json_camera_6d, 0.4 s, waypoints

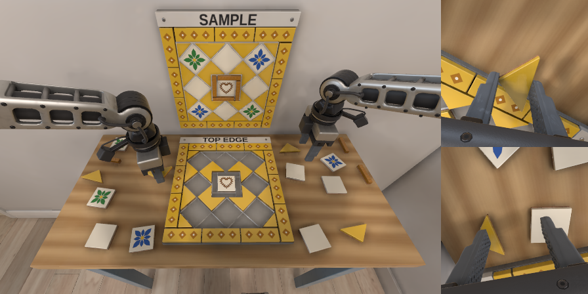R 260 5 580, -1 66 75, -3 75 -66, 59. L -168 69 526, 0 66 75, -31 -71 63, 36. Base. Head -1 49. Camera 504, 0 -66 -75
{"right": {"position": [0.260, 0.005, 0.580], "rotation": [0.999, 0.031, -0.015, -0.033, 0.752, -0.658], "gripper": 0.059}, "left": {"position": [-0.168, 0.069, 0.526], "rotation": [-0.950, 0.233, -0.208, -0.312, -0.715, 0.626], "gripper": 0.036}, "base": [0.000, 0.000, 0.000], "head": [-0.022, 0.854]}

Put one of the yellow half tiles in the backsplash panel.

{"right": {"position": [0.371, -0.025, 0.611], "rotation": [0.999, 0.038, -0.033, -0.051, 0.750, -0.659], "gripper": 0.059}, "left": {"position": [-0.070, 0.023, 0.569], "rotation": [-0.995, 0.078, -0.069, -0.104, -0.750, 0.654], "gripper": 0.026}, "base": [0.000, 0.000, 0.000], "head": [-0.022, 0.852]}
